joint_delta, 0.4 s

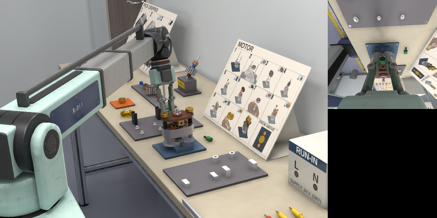R joints -47 90 169 169 -11 -101 137, 590 528 102, 0 -26 -96, 100 -1 1, 15. Torso joints 640. Base. Camera -27 -997 729, 34 87 -36, 92 -39 -6

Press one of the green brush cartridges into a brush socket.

R507500496496513512500485 B500500500
